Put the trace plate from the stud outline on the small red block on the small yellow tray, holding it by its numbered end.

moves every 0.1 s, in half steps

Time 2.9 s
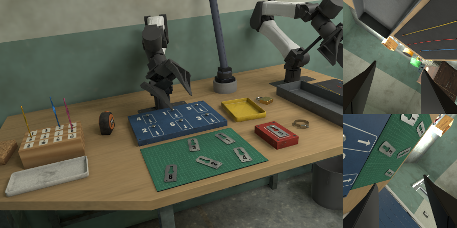C525 R500583443526557422581443485075 L643583486523560424578535551075

R500500500500500500496
R514498496499498502500
R537494488499496504496
R564490482498492508500
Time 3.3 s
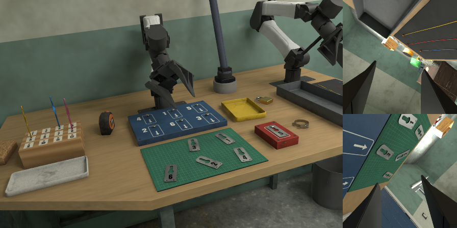C525 R505583442527558423582445487067 L643583486523561424578535551075

R586488478496488513496
R604488475494484519500
R616490475495480524496
R618494475494476527500
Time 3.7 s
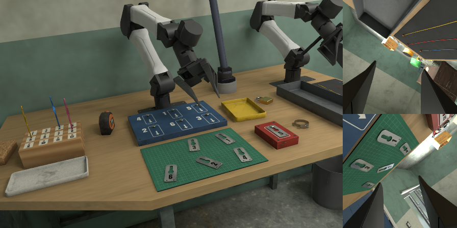C525 R525583438527561426590457498059 L643583486523560424578535551075

R615502479495474530496
R610504481495474530500
R611506479495474532496
R614512476495474532500
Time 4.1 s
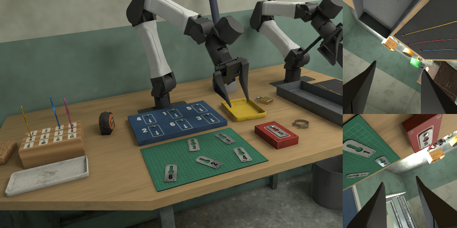C525 R547584434526565428596478515051 L643583486523561424578535551075

R613520472495476532496
R603526471496480528500
R591532469497484522500
R568532475498490514500
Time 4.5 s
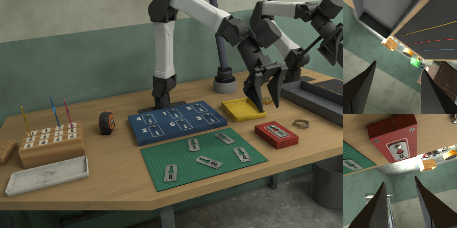C525 R564588429525566430596492527047 L643583486523560424578535551075

R546530480500494508500
R527520487
R517508493499498502500
hold
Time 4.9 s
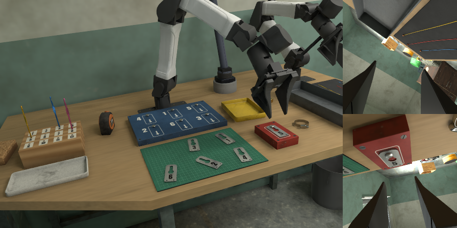C525 R570593426524568430596496529047 L643583486523560424578535551075

hold
R506502495
R501514477501498504500
R497526461502496507500
R502540452
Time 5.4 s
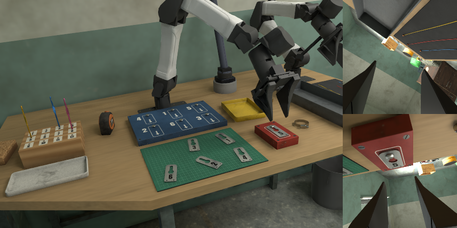C525 R569595423523569431595498530047 L643583486523560424578535551075

R507546456499498502496
R512536468
R509522478500500500496
R504516487
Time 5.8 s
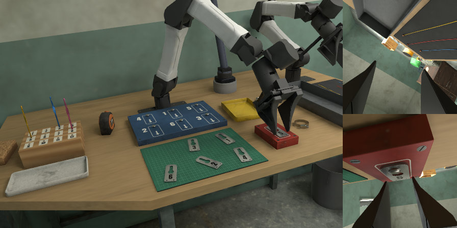C525 R570602417522570432595500530039 L643583486523561424578535551075

R500518494502500501496
R498520499
R494524500503500503500
R494524500503500505483
